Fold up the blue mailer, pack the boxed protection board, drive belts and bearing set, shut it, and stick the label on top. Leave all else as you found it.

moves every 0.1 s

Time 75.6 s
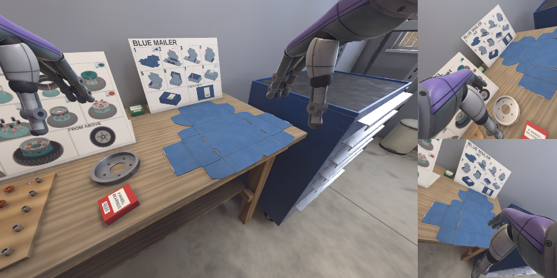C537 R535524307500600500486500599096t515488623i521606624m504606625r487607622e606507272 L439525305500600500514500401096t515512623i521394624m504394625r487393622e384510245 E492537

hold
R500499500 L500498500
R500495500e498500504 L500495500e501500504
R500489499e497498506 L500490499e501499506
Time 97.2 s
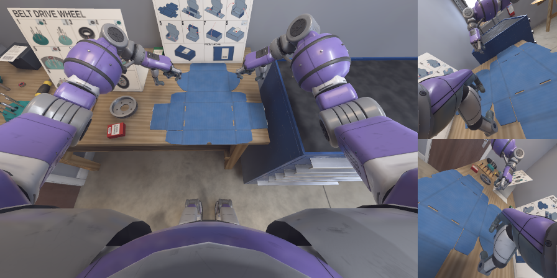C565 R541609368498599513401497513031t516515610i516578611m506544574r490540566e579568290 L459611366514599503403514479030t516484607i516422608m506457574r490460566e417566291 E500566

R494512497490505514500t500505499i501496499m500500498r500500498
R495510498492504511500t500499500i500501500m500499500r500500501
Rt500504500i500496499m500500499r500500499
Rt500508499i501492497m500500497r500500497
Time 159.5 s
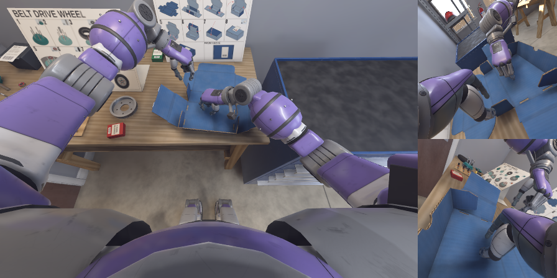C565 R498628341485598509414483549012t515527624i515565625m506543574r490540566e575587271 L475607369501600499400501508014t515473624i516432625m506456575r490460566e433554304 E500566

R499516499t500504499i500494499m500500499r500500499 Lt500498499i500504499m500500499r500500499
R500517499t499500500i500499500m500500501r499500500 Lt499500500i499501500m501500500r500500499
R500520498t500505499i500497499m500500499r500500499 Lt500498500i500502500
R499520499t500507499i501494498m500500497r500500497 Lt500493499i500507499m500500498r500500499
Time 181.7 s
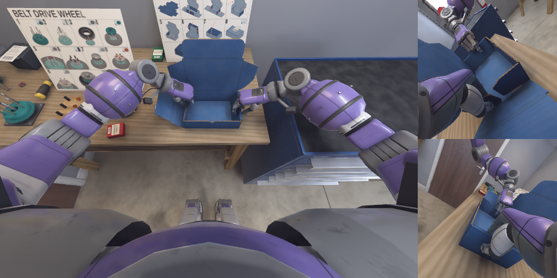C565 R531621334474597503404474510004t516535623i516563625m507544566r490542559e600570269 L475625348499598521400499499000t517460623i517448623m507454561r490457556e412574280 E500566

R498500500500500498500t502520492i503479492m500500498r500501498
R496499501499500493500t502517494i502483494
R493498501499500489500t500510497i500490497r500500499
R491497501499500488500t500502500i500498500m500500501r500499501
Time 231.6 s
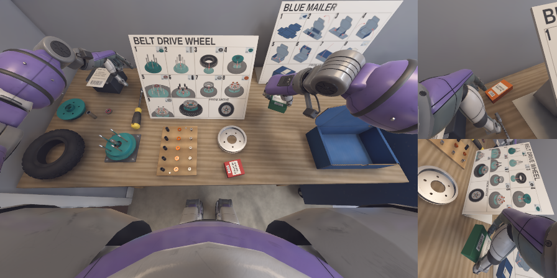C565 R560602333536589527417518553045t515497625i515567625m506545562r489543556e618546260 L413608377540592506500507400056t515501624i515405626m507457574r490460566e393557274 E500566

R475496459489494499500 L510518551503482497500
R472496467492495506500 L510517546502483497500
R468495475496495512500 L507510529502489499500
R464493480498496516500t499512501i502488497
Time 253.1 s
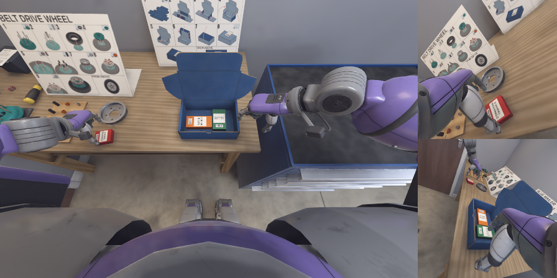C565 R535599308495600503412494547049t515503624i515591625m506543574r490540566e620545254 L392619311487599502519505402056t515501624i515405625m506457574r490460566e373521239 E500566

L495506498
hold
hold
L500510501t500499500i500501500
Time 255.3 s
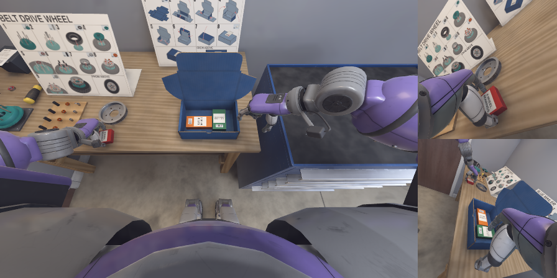C565 R535599308495600503412494547049t515503624i515591625m506543574r490540566e620545254 L391630311486599502520505402035t515488624i515419625m506456573r490460565e373532239 E500566

Lm500500497r500500497
Lt501485498i501516498m500500497r500500497
Lm500500497
Lm500500497r500500497
Lm500500497
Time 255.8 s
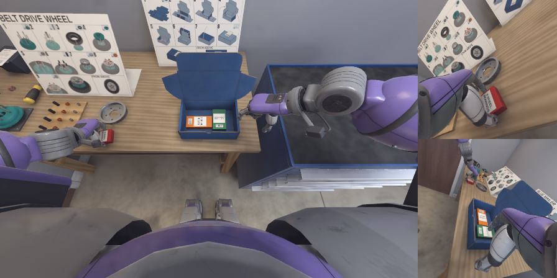C565 R535599308495600503412494547049t515503624i515591625m506543574r490540566e620545254 L391630311486599502520505402034t515487624i515419625m506456569r490460560e373532239 E500566

L501498499m500500497r500499497
L503485500
L507471501m500500497r500499498
L518467504499502499500
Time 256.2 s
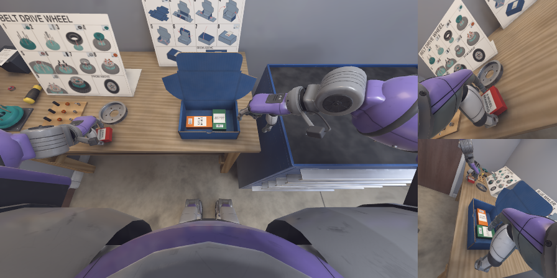C565 R535599308495600503412494547049t515503624i515591625m506543574r490540566e620545254 L392625311486599502520505402034t515487624i515419625m506456566r490459557e373527239 E500566

L530470506498505497500
L539476509498508496500t500485498m500499499r500499499
L546480511498510495500
L548483512497510495500
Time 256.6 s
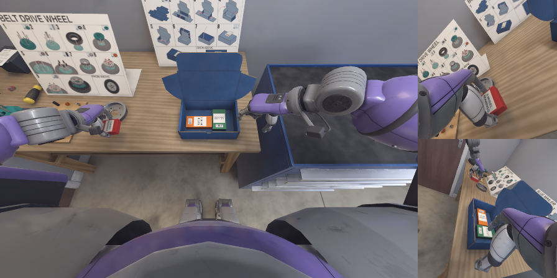C565 R535599308495600503412495547049t515503624i515591625m506543574r490540566e620545254 L409613314491600501509501400035t515487624i515419625m506456563r490458556e373527240 E500566

L549483512497510494500
L549484511497510494500
L550486510498511495500e509537517
L551490509500510498500e514541523
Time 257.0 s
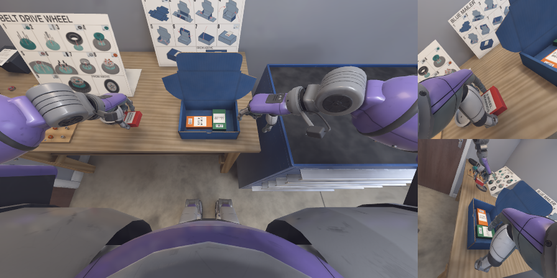C565 R535599308495600503412495547049t515503624i515591625m506543574r490540566e620545254 L431606319499600497493497400035t515487624i515419625m506455563r490457556e376542245 E500566

L552493508502509500500
L554496506503509501500
L553498506503509501500
L553498506503509501500
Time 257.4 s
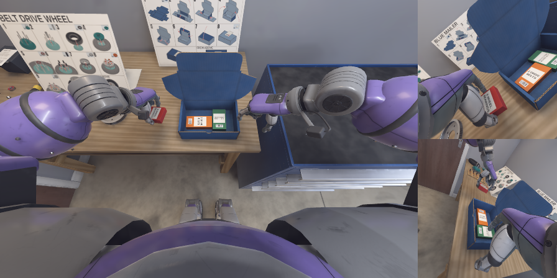C565 R535599308495600503412495547049t515503624i515591625m506543574r490540566e620545254 L454604322498600501480500402035t515487624i515419625m506455563r490457556e386562257 E500566

L554498505503510501500
L554498505503510501500
L552499506503509501500
L551504506503508501500e539517527
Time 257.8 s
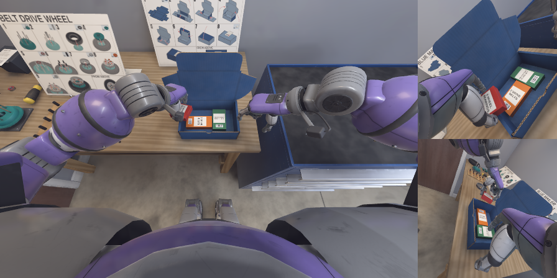C565 R535599308495600503412495547049t515503624i515591625m506543574r490540566e620545254 L474603324496600505467503406035t515487624i515419625m506455563r490457556e403575270 E500566

L546511506503508502500
L532522506503505503500
L519532505502501504500
L509532503502500503500
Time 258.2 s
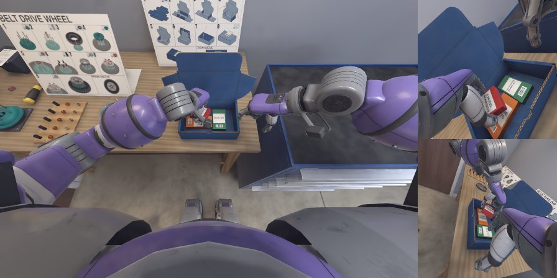C565 R535599308495600503412495547049t515503624i515591625m506543574r490540566e620545254 L492613327492599509459505409035t515487624i515419625m506455563r490457556e416581275 E500566

L504527501502500502500
L501522500
L500516500t500489499i501512499
L500509500t500496500i500504500
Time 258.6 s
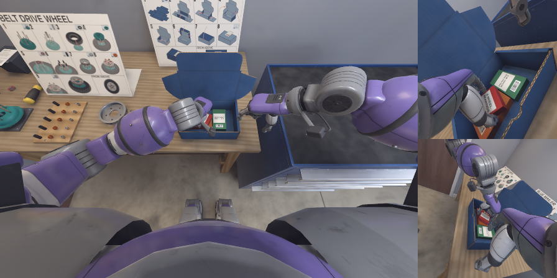C565 R535599308495600503412494547049t515503624i515591625m506543574r490540566e620545254 L493623328490599511459506409035t515487624i515419625m506455563r490457556e418584272 E500566

Lt500501500i500499500
Lt500501500i500499500
Lt500502500i500498500
Lt500502500i500498500
Lt500506500i500495500m500500502r500501502
Li500494500m500501506r500501505
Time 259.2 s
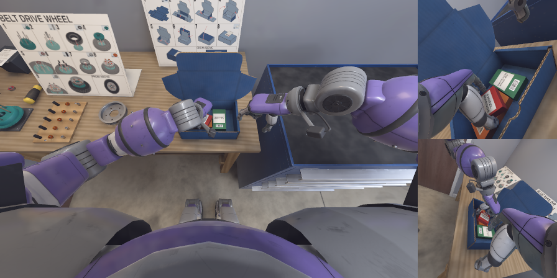C565 R535599308495600503412494547049t515503624i515591625m506543574r490540566e620545254 L493623328490599511459506409041t514491624i515415625m506455564r490458556e418584272 E500566

Lm500502507r500502506
Lm500501507r500501506
Lm500500505r500501505
hold
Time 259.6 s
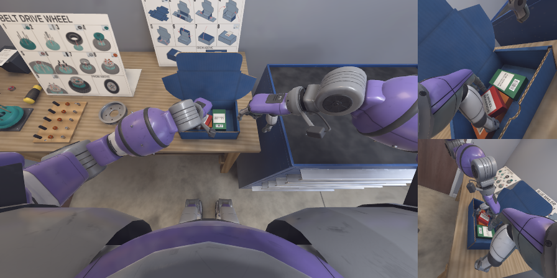C565 R535599308495600503412494547049t515503624i515591625m506543574r490540566e620545254 L493623328490599511459506409047t515495624i515411625m506457573r490460565e418584272 E500566

Lm500499502r500500502
hold
Lm500500501
R500499501501500501500 L500498500t500501500i500499500
R501490508504501506500 L499486499499500500500
R502481515507502512500t500501500i500499500 L498473498499502499500e495490510
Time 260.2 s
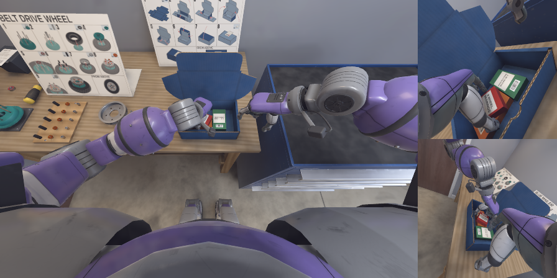C565 R535597309491599505413490548049t515503624i515591625m506543574r490540566e621544253 L493621328490599510459505409048t515496624i514410625m506457574r490460566e418584272 E500566

R502480516507503512500 L496470495496507496500
R501485513505503510500i500498500 L494473492493512493500t501499500i501501500
R500487511505502509500i500499500 L492474491492514492500t501500500
R501488511505502508500t500501500 L492474491491515491500t500499500
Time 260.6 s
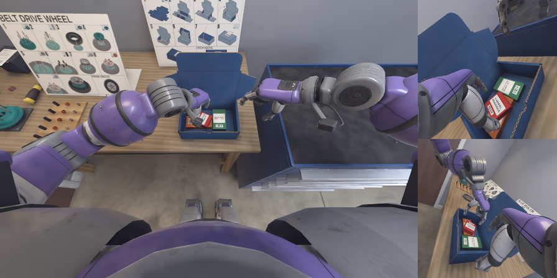C565 R535589316476596515418472549048t515503624i515589625m506543574r490540566e623540250 L491608324499600503446503416047t515496624i515411625m506457574r490460566e410577275 E500566

R502488510504502508500 L492474492491515491500
R501488510504501508500 L491475495492514491500
R500489510505501508500 L489476498496513491500
R500488510505502508500t500501500 L486476502502511491500
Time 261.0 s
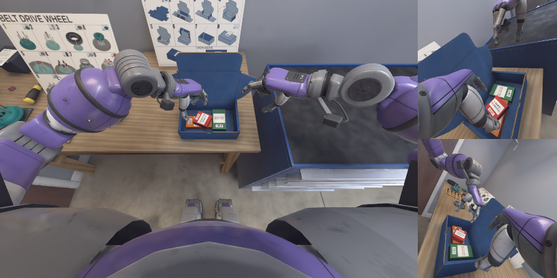C565 R535584320465591522423459548047t515504624i515589625m506543574r490540566e623538248 L488597322512599492429503429047t515495624i515411625m506457574r490460566e400568274 E500566

R501488510504502508500 L484478505509509491500
R501488510504502508500i500498500 L482479509513507492500t500499500i499502500
R501489510505502508500i500499500 L482481512515506492500i499501500
R501489510505501508500t500501500i500499500 L481482514516506492500i500501500
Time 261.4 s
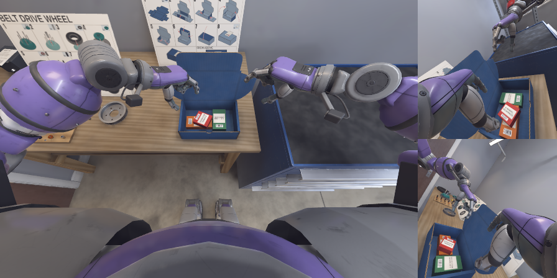C565 R535578325455584529430446547046t515505624i515588625m506543574r490540566e623538247 L481587326524597508423524441046t515495624i515412625m506457574r490460566e390561266 E500566

R500489510505501508500 L480483514515506492500
R499490511504502508500 L480482514515506491500
R499491511504502508500 L481482512513504490500
R500491513505502507500e496515501 L482483510511502487500
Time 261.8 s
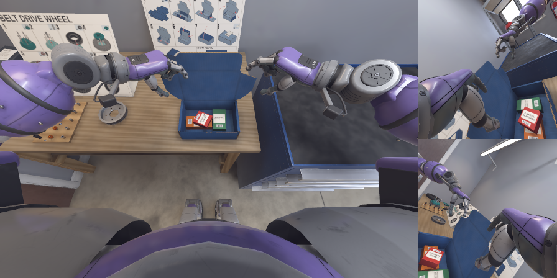C565 R535573330446576535438435545045t515505624i515588625m506543574r490540566e622543247 L473579332538589526424546455045t515495624i515412625m506457574r490460566e383554258 E500566

R498493518503501505500e495512510 L483482509508500484500
R494494523e493510519 L484483510505498483500
R493495524 L492486519504496487500
R494495523 L499490526503495491500
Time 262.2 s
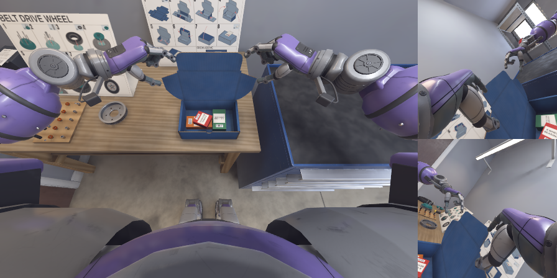C565 R533570339443573538442431544045t515505624i515588625m506543574r490540566e620548254 L467571338556575535438566458045t515495624i515412625m506457574r490460566e382556253 E500566

R497497515 L502494519501497495500
L502498507
hold
hold
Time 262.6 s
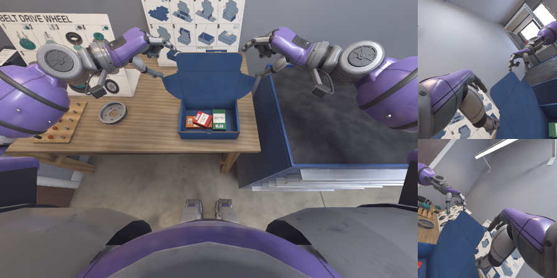C565 R532569343443573538442432544045t515505624i515588625m506543574r490540566e618549257 L468570343558572538442569457045t515495624i515412625m506457574r490460566e384559256 E500566

R492507503499496501500 L508507503499504500500
R483514506498491501500 L517513506497509499500e516516517
R482516506498489501500 L519515506498512499500
R485512502500488501500 L515512502500513499500
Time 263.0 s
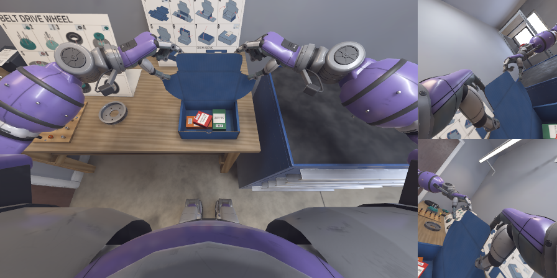C565 R526574345438573530438432538045t515505624i515588625m506543574r490540566e613556262 L473574345562573529438569462045t515495624i515412625m506457574r490460566e390565261 E500566

R490509497504486502500 L510509497504513499500
R495504495508486502500 L505504495508514498500
R498502494509486502500 L502503494509514498500
R499502493510485501500 L501502493510514499500
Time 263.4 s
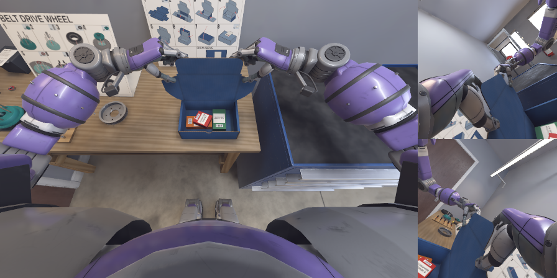C565 R523577343431568523434427518045t515505624i515588625m506543574r490540566e607565266 L477577343570568522434573483046t515495624i515412625m506457574r490460566e397572265 E500566

R499503491511487499500e494504506 L502502491511513501500
R498503489512488497500 L502503488512512503500
R498503488512489496500t499501500 L502503487512511504500t499499500
R498504488513490495500 L502504487513511505500
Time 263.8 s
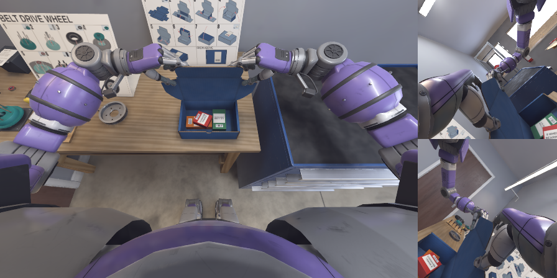C565 R523578338429567521430429492046t517505624i515588625m506543574r490540566e605566267 L477578338571567521430571508046t517495624i514412625m506457574r490460566e400574266 E500566

R498504489513492493500 L502504489514509507500
R497504490514493491500 L503504490514507509500
R496505491514494490500 L504505491514505510500e493493500
R496505492514496489500t495502500 L504506493513504511500
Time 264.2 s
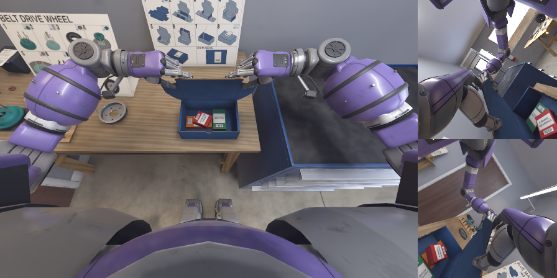C565 R522579333435570528424441471046t519505624i514588625m506543574r490540566e606564267 L478579334566570528425559530047t519496624i514412625m506457574r490460566e398572266 E500566

R495506494513498488500 L505506494512503513500t495498500
R495506496512499486500t494502500i502499501 L505506495512501514500t494498500i502501501
R495506498509500485500 L505506497510500515500t494497500
R494506499507500484500t493502500e504485509 L505506499508500516500t494497500i503501501
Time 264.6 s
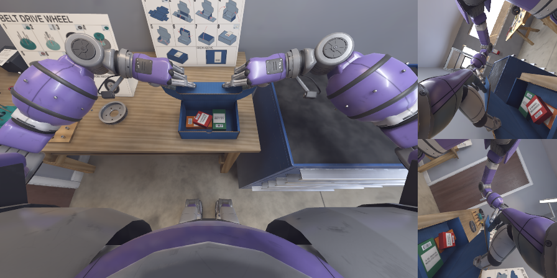C565 R521582332448576539416462462045t518506624i514588626m506543574r490540566e608561267 L479582332552576539416537539045t518494625i514412626m506457574r490460566e395568267 E500566

R494505501505501482500 L506505502505499517500i502500500
R496504503503502483500t495502500 L505504503502497516500t497495500i501505500m500500499r500500499
R498502503501502490500t499505500i501495500m500500499r500500499 L503503502501498510500t500491500i501509500m500500497r500500497
Rt501507500i501492500m500500497r500500497 Li501509500
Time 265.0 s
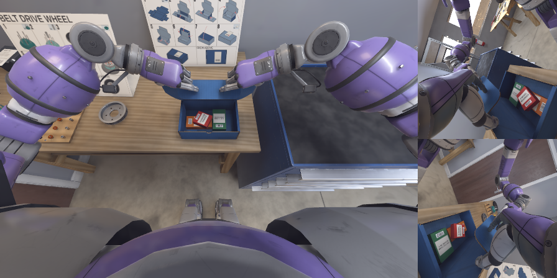C565 R520584332467584544409483463042t515508625i515588626m506543574r490540566e608556272 L480583332534583544409517538039t515489625i515414626m506456573r490460565e395565271 E500566

Lt500505500i500498500m500500501r500500501
Rt501495500i500502500m500500502r500500501 L499501501500500501500r500500503
Rt500493500i500504500 Li500495500
Ri499505500
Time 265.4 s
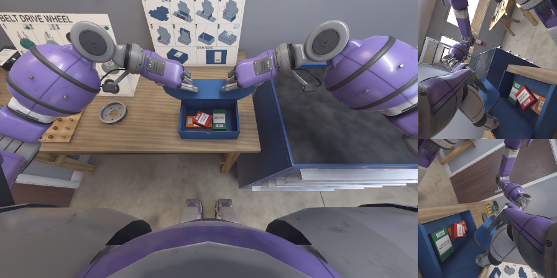C565 R520583332467584544409484463039t516510625i515585626m506543573r490540564e608555272 L480584332533584544409516538043t515492625i515413626m506457574r490460566e395564272 E500566

Ri500503500r500500501
hold
Ri500501499
Rt500498500i500502499 Lt500501500i501499500
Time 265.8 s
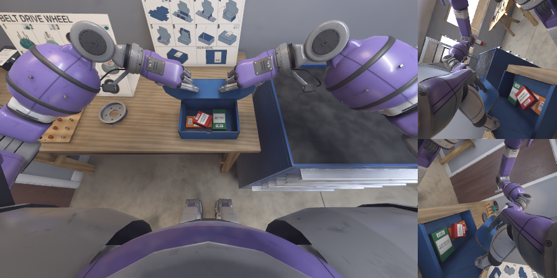C565 R520584332467584544409484463045t515506625i515589625m506543575r490540566e608556272 L480584332533584544409516538046t515494625i514411626m506456574r490460566e395564272 E500566

R499499500500503496500 L500499500500497504500
R499496499501506489500i500500501 L501497500501493511500t500502500i501498500
R500495499502508485500t500498500i500500501 L501495500502491515500
R501495500502509484500 L501496500501491516500t500502500i501498500
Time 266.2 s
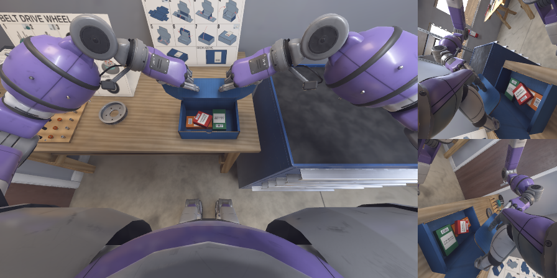C565 R520583332479586546405494468048t515504625i515591625m506543575r490540566e608553275 L480582332521586547406506532048t515496625i515409625m506456574r490460566e396561275 E500566

R503496503501504486500t500497500i501501500 L499496502501497514500t500503500i501498500
R507496505500493490500i501501500 L494497505501507511500
R510498507499486493500t500497500i501501500 L491498507499514507500t500503500i501498500
R509499508498483496500 L491499507498517504500i501500500
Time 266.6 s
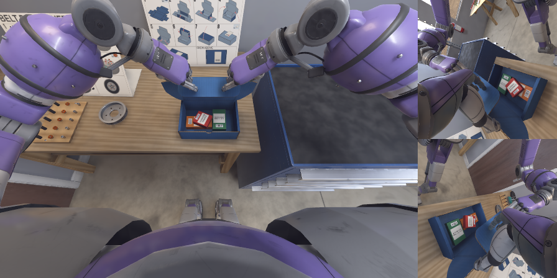C565 R523581334493588547408512464053t515501625i515594625m506543575r490540566e605550281 L477581334507588547408488537054t515499625i515404625m506456574r490460566e398558281 E500566

R508500508497482499500t500497500i500502500 L492500508497518501500t500503500i501499500
R507502508496483501500 L492502508495517498500
R506503508493486505500 L493503508493514495500i500501501
R506505507490490508500i501498501 L494505507491510492500i500502501
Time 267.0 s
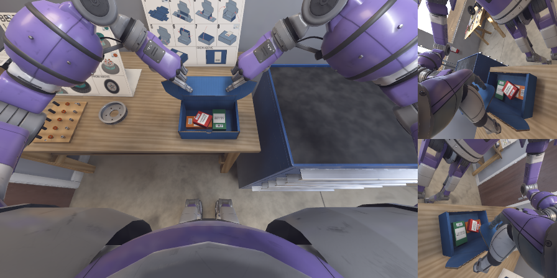C565 R526581337480590538420507441057t515498625i515598625m506543575r490540566e602550284 L474581337521590537420494560058t515502625i516402625m506456574r490460566e401557285 E500566

R505507505489495509500t500503500i501495501m500500499 L495507505489505491500i500503501
R504507503489500509500t500508501i501490502m500500497r500500497 L496507503488501492500t500501500
R502507501489506506500t500512501i500485502 L498506501489495494500t500499500i500504501
R500507499491512502500t500512501i501484501m500500497r500500497 L501506499492488498500t500494501i500508502m500500499r500500499
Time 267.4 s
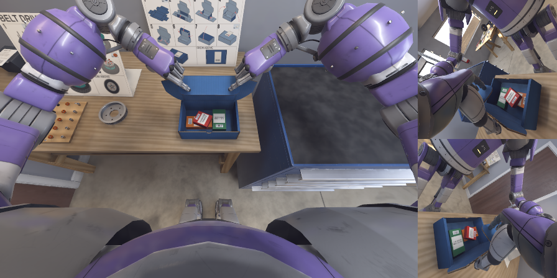C565 R527584337467592522421486441049t515505625i515593626m506544572r490540564e600553285 L473584337533592521422514560058t514502625i515403625m506456574r490460566e403559285 E500566

R499505498493516499500t501507500i501488500m500500497r500500497 L501505498493484501500t501489501i500511501m500500497r500500497
R499504497493518499500t502508500i501489500m500500497r500500497 L501503497493482501500t501486501i500515501
R499504497493518500500t502509500i500490500m500500497r500500497e511497489 L502503497494482500500m500500497r500500497
R498504497494518501500t503508499i500491499m500500497r500500497 L503502497494483498500t502489500i500510500m500500497r500500497
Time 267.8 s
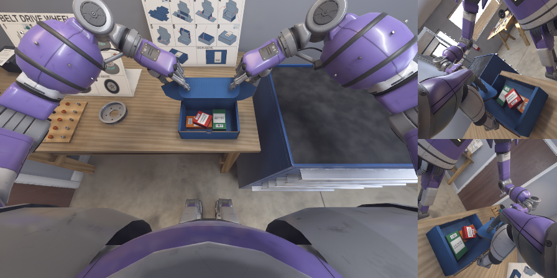C565 R527585336472594519409481463038t511510625i516583626m506544569r490540560e603553281 L474585336527594519409518537044t513494625i516414627m506456571r490460563e400561281 E500566

R497503496494518502500t504508499i500492499m500500497 L503502497493483497500t503489500i500508500m500500497r500500497e489500488
R495503495493518504500t504506499i499495499m500500497r500501498 L505502496494483495500i500507499m500500497r500500497
R493502495494517507500t504504500i499498500m500500499r500501500 L508501495495484493500t503488499i500507499m500500497r500500497
R490500495496515510500t504502500i499501500m500500504r500500503 L510500495496485491500t503487498i500508498m500500497
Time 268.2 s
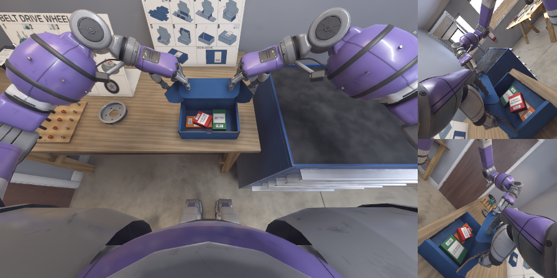C565 R525586334472594518404473489032t511513624i517576625m507544565r490541558e607553275 L475586334529594517404527511036t513490625i516423626m506456567r490460559e396561275 E500566

R488499496497513513500t504496500i498509500m500499507r500499506 L511498497497488487500t503490499i500503499m500500499
R490497497498509515500i499507500m500499507r500499506 L509496499498492484500t502494500i499498500m500500503r500500503
R494496499498508516500t504498500i499506499m500500505r500500505 L506495501499492485500t501504500i498488501m500500506r500501506
R498496502498509514500t505499501i500502500 L502495503499491487500t501505500i498488501m500500506r500501506
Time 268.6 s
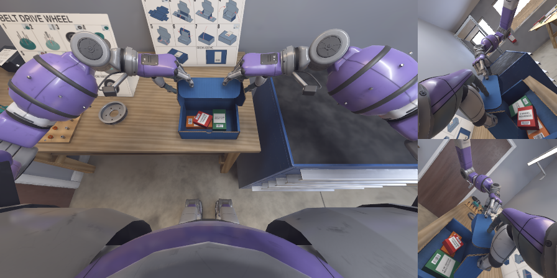C565 R521584333456587520411454504042t511506624i515584625m507543573r490540565e610557269 L479584333545587519412546496034t513489625i516423625m506457569r490460561e394566268 E500566

R499496503497512510500t506497501i500506500 L501496505498488491500t502501500m500500505r500500505
R498497504497516505500i500504500 L501497506497484496500t502499500i499496499
R497498505497518501500t505498501i500506500 L502498507497483500500t502503500i500492499
R497498506496519499500t505500500i500503500 L502499507497482501500t502504500i500491499
